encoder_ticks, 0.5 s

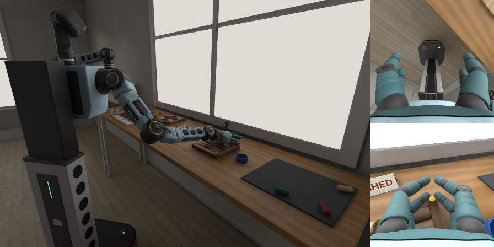R joints -19 35 41 73 -5 -15 137, 347 -798 866, 56 -77 -31, -81 -58 0, 6, tips 19 -11 131, 19 11 131, -19 12 131, -19 -12 131. L joints 105 17 -81 102 -73 100 -2, 369 -9 1122, 0 0 -100, 0 -100 0, 112, tips 19 66 131, 19 -66 131, -19 -66 131, -19 66 131. Torso joints 718. Base. Camera -737 -724 1283, 93 20 -29, 21 -98 0
1827,2447,2512,2874,1993,1881,3602,6,19,-11,131,19,11,131,-19,12,131,-19,-12,131,3246,2242,1130,3211,1222,3187,2024,112,19,66,131,19,-66,131,-19,-66,131,-19,66,131,718,0,0,2048

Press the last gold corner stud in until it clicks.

1828,2447,2512,2872,1992,1883,3602,0,19,-2,130,19,1,129,-19,0,129,-19,-3,129,3246,2242,1130,3211,1222,3186,2024,112,19,66,131,19,-66,131,-19,-66,131,-19,66,131,718,0,0,2048
